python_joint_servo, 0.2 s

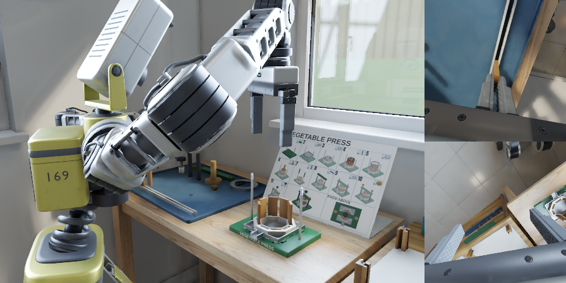R joints 147 61 -108 104 -55 115 -134, 330 -301 404, 0 0 -100, 0 100 0, 110. L joints 99 123 -100 116 -95 90 -72, 194 532 115, 1 0 -100, -91 -40 0, 7. Torso joints 346. Base. Camera 42 -881 535, 28 93 -22, 96 -29 -2
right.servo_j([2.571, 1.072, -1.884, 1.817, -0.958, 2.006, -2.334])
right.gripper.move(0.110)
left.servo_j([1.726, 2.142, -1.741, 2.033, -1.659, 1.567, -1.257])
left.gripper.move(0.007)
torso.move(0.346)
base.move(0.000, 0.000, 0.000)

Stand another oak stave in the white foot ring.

right.servo_j([2.570, 1.074, -1.885, 1.819, -0.960, 2.005, -2.334])
left.servo_j([1.749, 2.093, -1.717, 2.091, -1.646, 1.624, -1.152])
left.gripper.move(0.000)
base.move(0.000, 0.000, -0.001)
